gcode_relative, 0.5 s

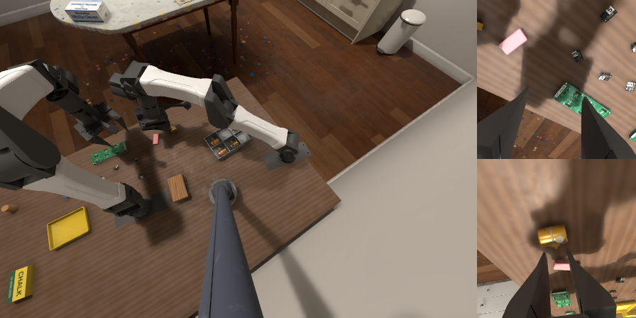R 348 135 37, -6 29 -96, -98 -18 1, 29. L 321 298 92, -3 -2 -100, -53 85 0, 75. Camera -108 -20 619, 34 -13 -93, -35 -94 0

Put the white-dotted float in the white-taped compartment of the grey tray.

T1 G91 G1 X1.5 Y6.6 Z-17.1 A0.4 B-0.3 C-0.5 S47.9
